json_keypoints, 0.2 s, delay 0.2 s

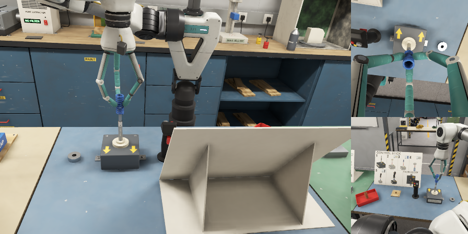R 545 -274 195, 0 0 -100, -32 -95 0, 15, tips 0 -16 198, 12 6 198, -11 6 198. Base. Camera 1224 -206 526, -87 12 -48, 9 99 8
{"arm": {"points": [544.7, -273.5, 315.0, 550.5, -257.0, 194.9, 539.1, -290.5, 195.0], "thumb": [0.0, -15.9, 198.2], "index": [12.0, 6.1, 198.2], "middle": [-11.4, 6.2, 198.3]}, "base": [0.0, 0.0, 0.000]}

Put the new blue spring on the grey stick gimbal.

{"arm": {"points": [544.8, -274.1, 255.7, 548.4, -264.4, 135.7, 541.7, -284.0, 135.7], "thumb": [0.0, -1.3, 193.6], "index": [-4.3, -6.4, 190.2], "middle": [4.8, -6.2, 190.5]}, "base": [0.0, -0.1, 0.000]}
